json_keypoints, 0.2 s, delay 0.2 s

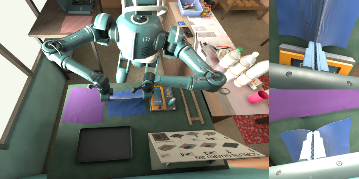R 399 -108 62, 1 1 -100, -96 -29 -1, 2. L 326 124 64, 2 0 -100, -96 -29 -2, 2. Base. Camera 692 115 798, -48 -8 -87, -23 97 4
{"right": {"points": [397.8, -109.4, 182.1, 409.3, -105.2, 62.2, 387.9, -111.7, 62.1]}, "left": {"points": [323.5, 124.0, 183.5, 315.1, 121.0, 63.3, 336.5, 127.5, 63.8]}, "base": [0.0, 0.0, 0.000]}

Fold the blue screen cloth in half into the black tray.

{"right": {"points": [403.9, -112.6, 262.8, 417.7, -107.5, 143.3, 398.6, -113.3, 142.5]}, "left": {"points": [331.0, 122.5, 264.4, 327.1, 120.9, 144.1, 346.2, 126.7, 145.0]}}
